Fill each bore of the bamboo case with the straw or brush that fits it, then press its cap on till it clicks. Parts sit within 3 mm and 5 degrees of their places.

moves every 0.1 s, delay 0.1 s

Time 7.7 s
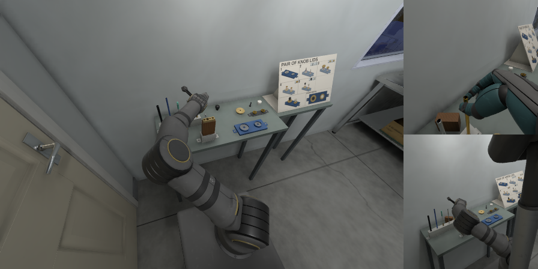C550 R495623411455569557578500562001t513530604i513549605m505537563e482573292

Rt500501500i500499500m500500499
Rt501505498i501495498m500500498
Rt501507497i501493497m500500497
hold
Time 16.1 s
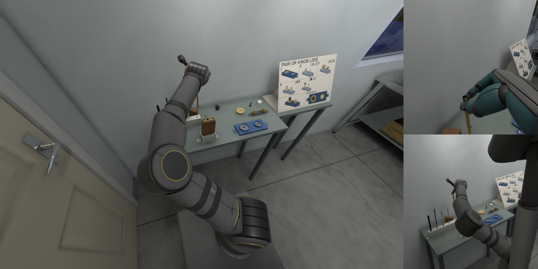C550 R496588404455569557578500562000t513532605i514547606m505533556e482569283

R518484449
R516494454
R513500464
R510504474
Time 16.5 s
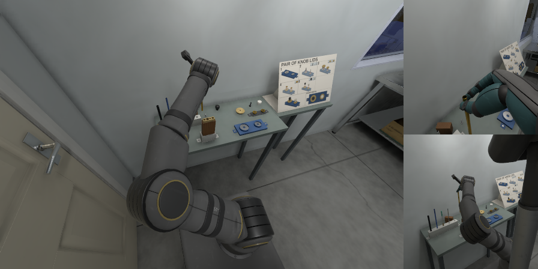C550 R501580387455568557578500562000t513532605i514547606m505533556e483565268

R506506485
R504506493
R502505498
R501505500
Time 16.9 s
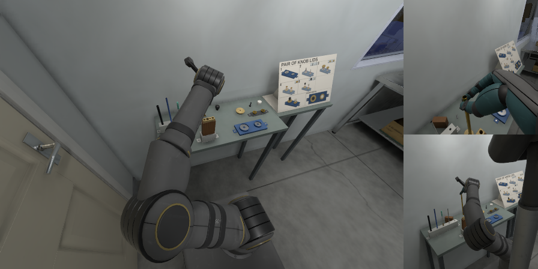C550 R503582380455568557578500562000t513532605i514547606m505533556e484566262

R500504501
R500504501
hold
R501501501
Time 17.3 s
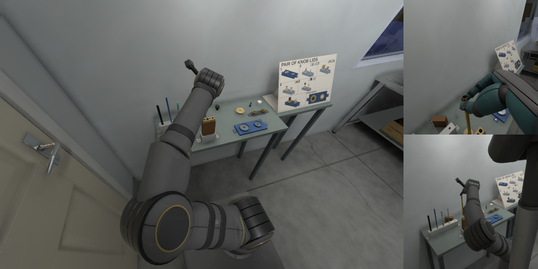C550 R503583380455569557578500562000t513532605i514547606m505533556e484566261

hold
hold
R501500500
R501501499
R500502498
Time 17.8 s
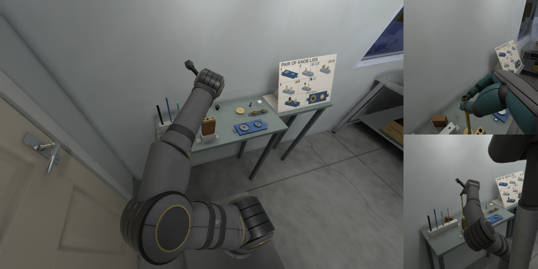C550 R503584380455569557578500562000t513532605i514547606m505533556e484566261

R500502498
R500502499
R500502499
R501503500
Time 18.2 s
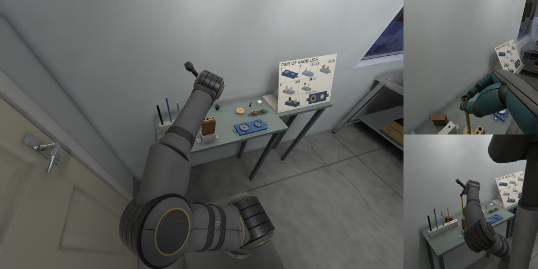C550 R503584379455569557578500562000t513532605i514547606m505533556e484566261

R501503500e497503500
hold
hold
hold
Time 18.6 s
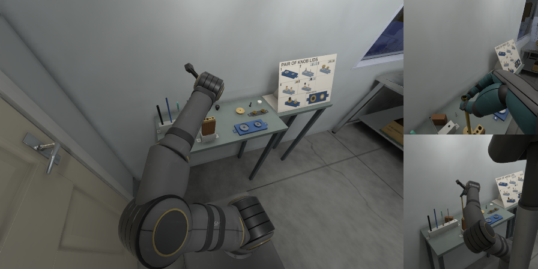C550 R503585379455569557578500562000t513532605i514547606m505533556e483567260

hold
R501501501
hold
R500502500
R500502500
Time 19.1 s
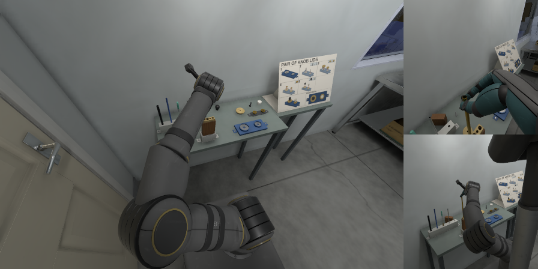C550 R503586379455569557578500562000t513532605i514547606m505533556e483567260

R500503500
R501504501
R501505501
hold
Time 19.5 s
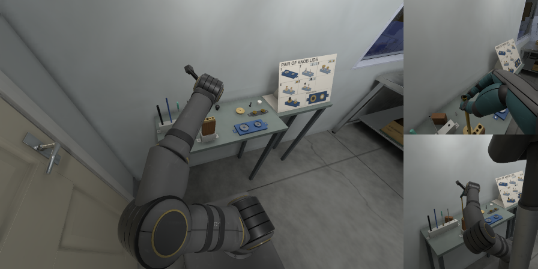C550 R503587379455569557578500562000t513532605i514547606m505533556e483567260

hold
hold
hold
R503508502499500501500
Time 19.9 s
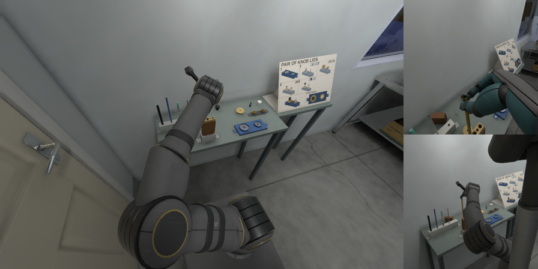C550 R503587379455569557578500562000t513532605i514547606m505533556e483567260

R505517503499500503500
R506530502
R504541502
R502549501e511490501
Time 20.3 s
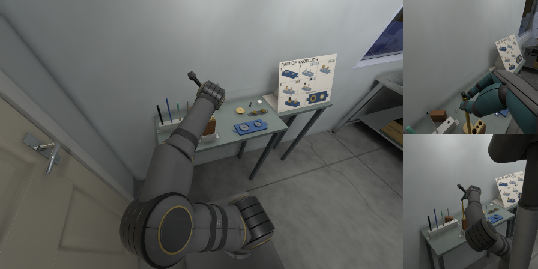C550 R504594379453568557578502562000t513532605i514547606m505533556e484565260

R501553501e516486505
R501553501e526478510
R501551501e549464518
R501543500e573457526
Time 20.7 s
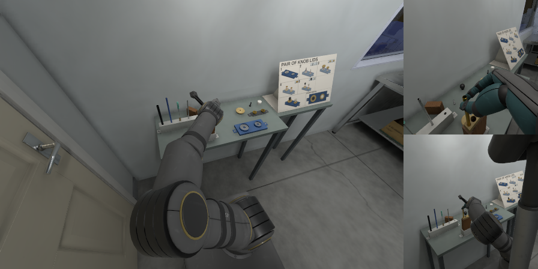C550 R505611380453568557578502562000t513532605i514547606m505533556e490560261

R501533499e579463530
R502521499
hold
hold
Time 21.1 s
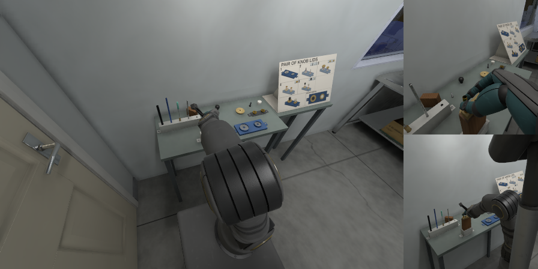C550 R504622379453568556578503562000t513532605i514547606m505533556e512548270

hold
hold
R500500501t501507498i501493498m500499501
Rt500502499i500498499m500500501
Rt500499500i500501500m500500499
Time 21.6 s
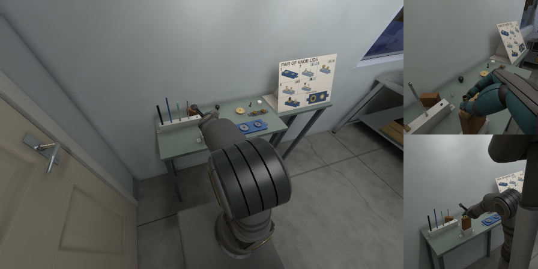C550 R504622379453568556578502562000t513532605i514548606m505533557e515548271

Rt500499500i500501500m500501499
Rt500498500i500502500
R501498500t500498500i500502500
R501489501t500494500i499505500m500500501e470509485
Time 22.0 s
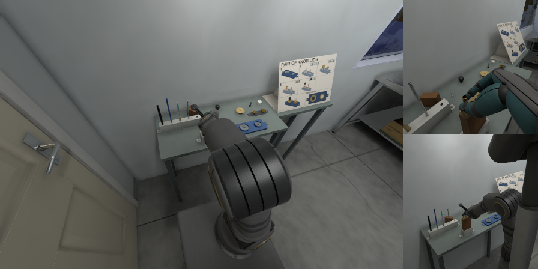C550 R504622379453568557578503562000t513530605i514550606m505534556e515548271

R500480501t500491500i499509500m500501503e438524475
R494473502e420539472
R483474503500501500500i499505499m500502504e418552478
R468479506500503500500m500502503e428558486
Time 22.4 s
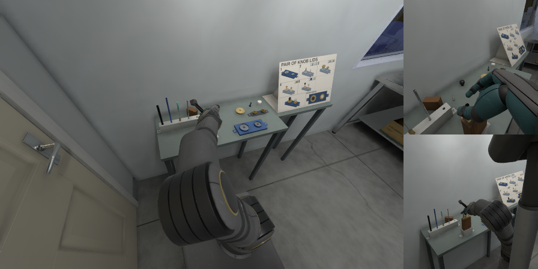C550 R503616380453567557578502562012t513522605i513558606m505535559e499554265

R453489509500504499500
R443498511500505499500
R439504512500506499500m500501501
R438507513500506500500
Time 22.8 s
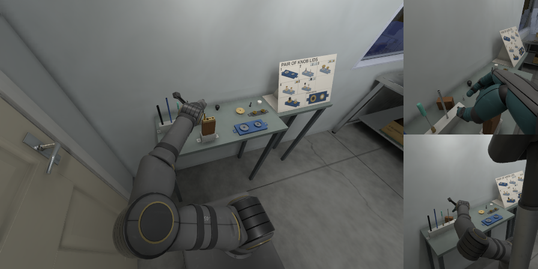C550 R488611383456568559581502559014t513521605i513559605m505536561e477573261

R438508513500506500500e479542509
R437508513500506500500e487528513
R438506513501506500500e492518516
R440508514501506500500e495513521
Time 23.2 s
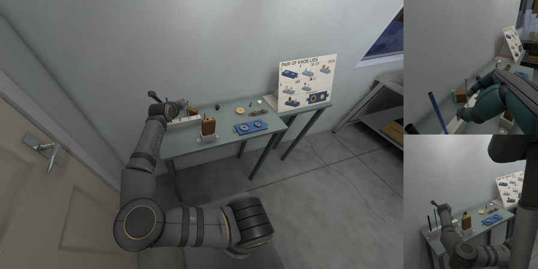C550 R467614387461568562585501553015t513520605i513559605m505537562e469589264

R447513516501505500500e496511526
R457518519e498509528
R471520518e499507525
R483519515e501503519
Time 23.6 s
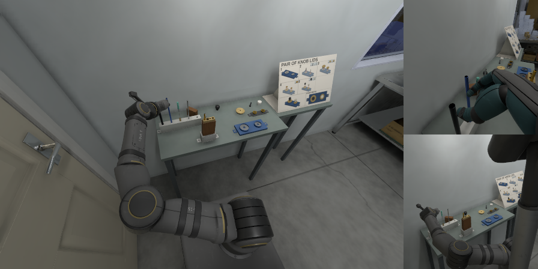C550 R450619393465568564588500548015t513520605i513559605m505537562e467593272

hold
R498505504
hold
R501500501500500500500
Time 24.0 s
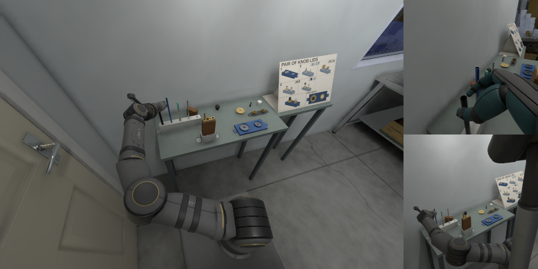C550 R447623395465568564588500548015t513520605i513559605m505537562e467594277

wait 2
R500501502
R500502502e501497502
R500502502
hold
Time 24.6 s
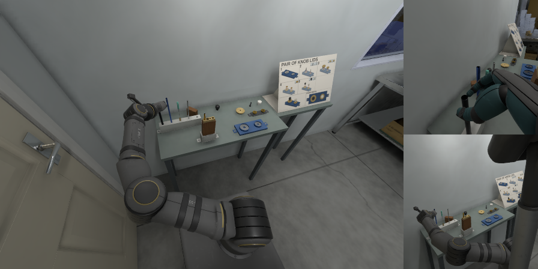C550 R447623396465568564588500548015t513520605i513559605m505537562e467594278

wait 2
Rt500503500i500498500
Rt500506500i500496500
hold
Rt500505500i500496500
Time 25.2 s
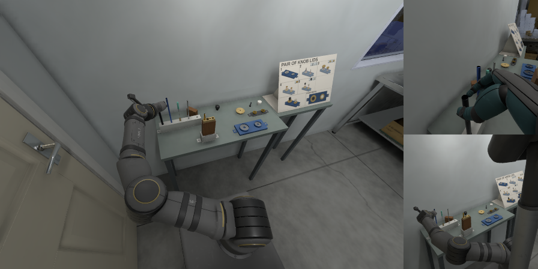C550 R447623396465568565588500548012t513523605i513558605m505537562e468594278

Rt500505500i500496500
Rt500505500i500496500
Rt500505500i500496500
Rt500505500i500495500
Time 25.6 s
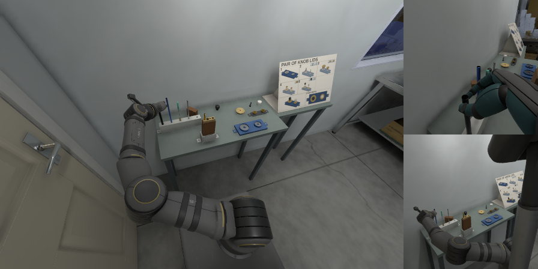C550 R447623396465568565588500548003t513529605i513553605m505537562e468594278

Rt500501500i500499500
Rt500505498i501495498m500500499
Rt500509496i501492497m500500497
R501500501
